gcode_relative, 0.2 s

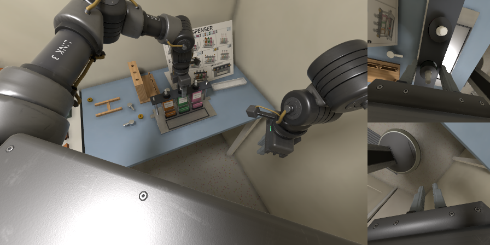R 361 -164 235, 0 0 -100, 100 -4 0, 20. L 611 182 130, 0 0 -100, -78 -63 0, 51. Base. Camera 116 20 677, 50 15 -85, 29 -96 0

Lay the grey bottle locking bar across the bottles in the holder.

T2 G91 G1 X0.0 Y0.0 Z0.0 A0.0 B0.0 C0.0 S65.9
